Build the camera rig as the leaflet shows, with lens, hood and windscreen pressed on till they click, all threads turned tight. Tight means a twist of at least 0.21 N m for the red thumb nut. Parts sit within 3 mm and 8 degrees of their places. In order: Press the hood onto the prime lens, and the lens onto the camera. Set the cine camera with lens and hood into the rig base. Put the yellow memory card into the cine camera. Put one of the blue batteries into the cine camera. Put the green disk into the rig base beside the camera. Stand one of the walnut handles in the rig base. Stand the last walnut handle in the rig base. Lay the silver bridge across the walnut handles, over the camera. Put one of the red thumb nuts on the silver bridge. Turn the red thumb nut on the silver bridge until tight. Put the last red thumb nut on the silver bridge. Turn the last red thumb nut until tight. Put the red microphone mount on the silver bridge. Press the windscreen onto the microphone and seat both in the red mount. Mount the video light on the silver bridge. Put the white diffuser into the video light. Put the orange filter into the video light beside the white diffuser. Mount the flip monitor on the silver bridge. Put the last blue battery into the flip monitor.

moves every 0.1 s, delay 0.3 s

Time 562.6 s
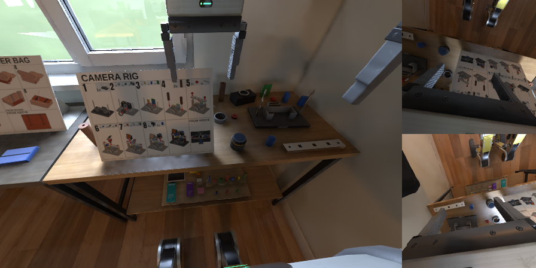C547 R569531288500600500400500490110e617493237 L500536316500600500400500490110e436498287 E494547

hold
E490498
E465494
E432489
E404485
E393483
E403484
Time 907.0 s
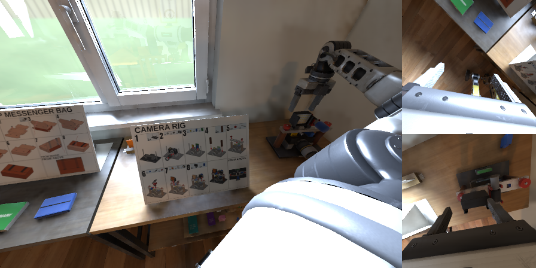C541 R605580372499600500600501509083e603537301 L389557246491599512577500564110e388511168 E460541

R437501515500498501500
R437502515500498501500
R439507515500498500500
R441515515500498500500e470494524 Le500500500
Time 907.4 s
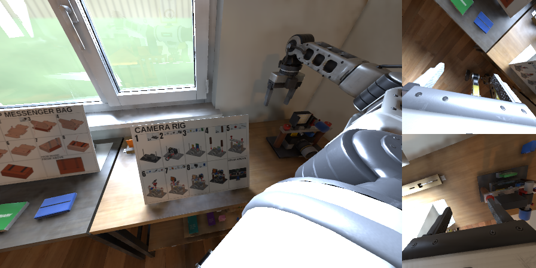C541 R578577378500600500599500511083e597535310 L389557246491599512577500564110e388511168 E460541

R447528513
R457540511501499501500
R469553508500498501500
R481559505
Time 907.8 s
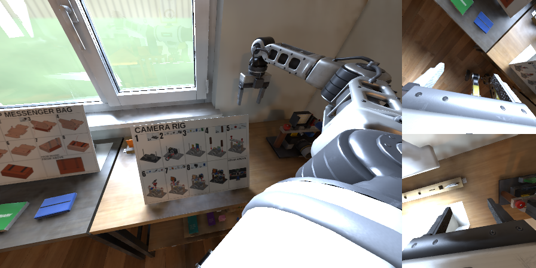C541 R551581385500600499599500515083e584533322 L389557246491599512577500564110e388511168 E460541

R490555502501499500500
R497544501
R501528500
R501511500
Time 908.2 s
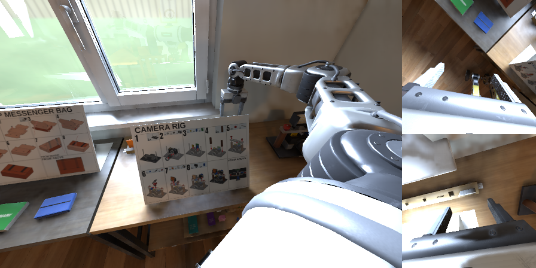C541 R536602389500600499599500516083e573537328 L389557246491599512577500564110e388511168 E460541

hold
hold
R501500500
hold
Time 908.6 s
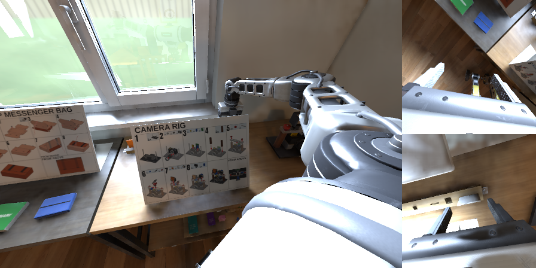C541 R535615389500600500599500517083e571541329 L389557246491599512577500564110e388511168 E460541

hold
hold
R500509499
R500518498
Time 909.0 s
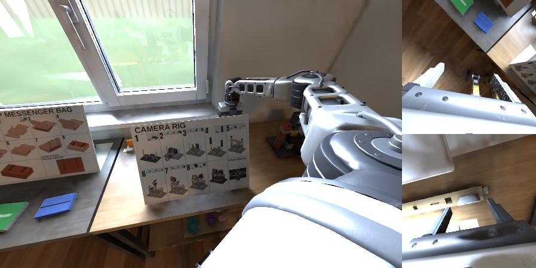C541 R535615389500600500599500517083e571541329 L389557246491599512577500564110e388511168 E460541

R500520499
R500517500
R500510500
hold
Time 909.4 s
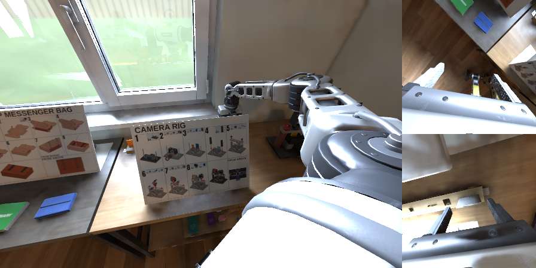C541 R535620388500600500599500517083e570542329 L389557246491599512577500564110e388511168 E460541

hold
R500500500500500500476
R500500500
hold
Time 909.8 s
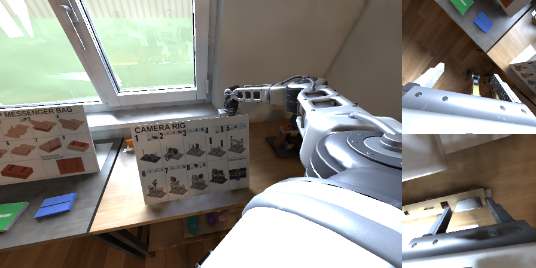C541 R535624388500600500599500517083e569544330 L389557246491599512577500564110e388511168 E460541

hold
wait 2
R500492500
R500483500
R499474500
